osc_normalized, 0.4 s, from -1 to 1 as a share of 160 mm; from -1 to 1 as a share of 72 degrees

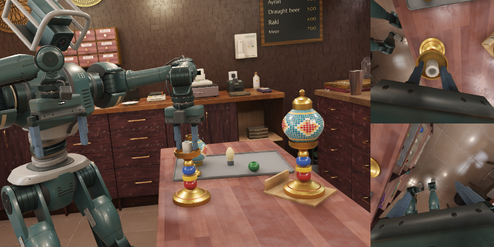R 402 -200 250, 0 0 -100, 0 -100 0, 110. L 506 145 175, 0 1 -100, 95 31 0, 41. Base. Camera 1161 -618 430, -64 75 -18, 77 64 -8

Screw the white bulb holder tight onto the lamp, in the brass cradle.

[0.000, 0.000, 0.000, 0.000, 0.000, 0.000, -1.00, 0.000, 0.000, 0.000, 0.000, -0.001, 0.004, 0.67, 0.000, 0.000, 0.000]
